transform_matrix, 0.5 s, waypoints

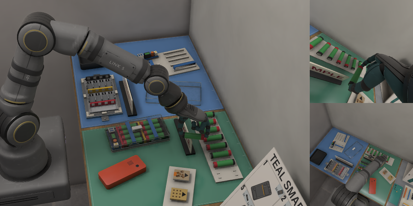R 538 -61 97, 0 0 -100, 94 -35 0, 40, tips 13 4 105, 12 75 105, 5 38 55. Base. Camera 223 -973 1043, 16 74 -66, 98 -21 1
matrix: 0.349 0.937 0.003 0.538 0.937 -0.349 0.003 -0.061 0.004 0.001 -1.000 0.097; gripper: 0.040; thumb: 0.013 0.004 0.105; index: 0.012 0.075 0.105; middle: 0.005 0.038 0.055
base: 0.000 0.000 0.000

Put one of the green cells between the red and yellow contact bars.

matrix: 0.825 0.565 0.002 0.407 0.565 -0.825 0.001 0.093 0.002 0.000 -1.000 0.109; gripper: 0.024; thumb: 0.013 0.010 0.105; index: 0.014 0.069 0.105; middle: 0.005 0.038 0.054
